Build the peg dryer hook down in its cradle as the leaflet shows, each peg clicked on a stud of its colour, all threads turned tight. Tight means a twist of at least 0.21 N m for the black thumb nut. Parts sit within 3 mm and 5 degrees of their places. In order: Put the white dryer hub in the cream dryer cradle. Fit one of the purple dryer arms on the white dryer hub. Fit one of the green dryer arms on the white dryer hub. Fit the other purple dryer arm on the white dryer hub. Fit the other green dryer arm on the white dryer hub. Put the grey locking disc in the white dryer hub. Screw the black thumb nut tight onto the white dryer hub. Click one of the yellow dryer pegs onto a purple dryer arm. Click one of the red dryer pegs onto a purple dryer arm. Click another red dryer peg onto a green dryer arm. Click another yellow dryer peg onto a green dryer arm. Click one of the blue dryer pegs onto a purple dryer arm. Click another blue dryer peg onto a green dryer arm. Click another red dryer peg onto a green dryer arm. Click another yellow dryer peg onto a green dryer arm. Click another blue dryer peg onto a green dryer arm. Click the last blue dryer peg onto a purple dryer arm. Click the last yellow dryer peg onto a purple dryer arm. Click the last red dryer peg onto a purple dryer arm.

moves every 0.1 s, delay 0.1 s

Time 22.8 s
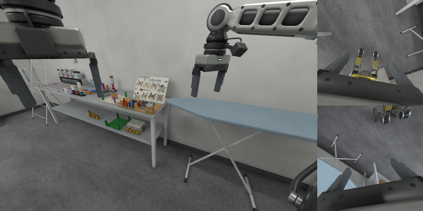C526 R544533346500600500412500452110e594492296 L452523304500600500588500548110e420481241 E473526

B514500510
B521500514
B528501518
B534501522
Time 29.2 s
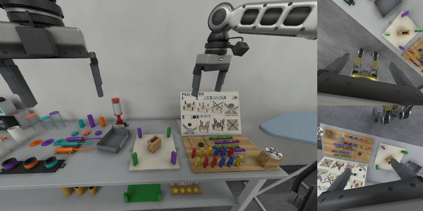C526 R545533346500600500412500452110e594492296 L452523304500600500588500548110e421481237 E473526

B533499454
B529499460
B524499467
R500500500 B520500473
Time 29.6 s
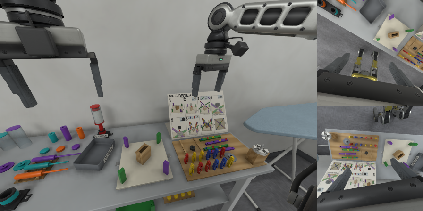C526 R545532346500600500412500452110e594492296 L452523304500600500588500548110e420481239 E473526

B515500480
R499500499 L499500499 B509500487
R499500500 L499500499 B504500495
hold
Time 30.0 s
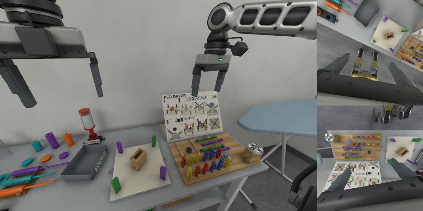C526 R544533346500600500412500452110e594492296 L452523304500600500588500548110e420481241 E473526

hold
hold
hold
E501505
E505526
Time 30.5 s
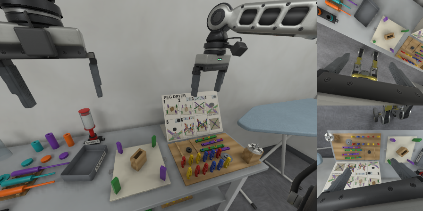C526 R544533346500600500412500452110e594492296 L452523304500600500588500548110e420481241 E473526

E509552
E513571
E512568
E508545
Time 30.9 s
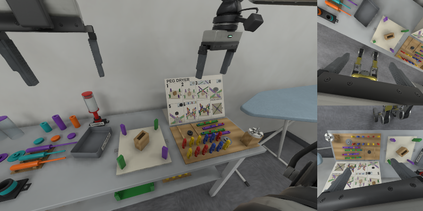C536 R548529346500600500411500455110e596488294 L454519307500600500589500545110e420478245 E474536

hold
hold
hold
hold
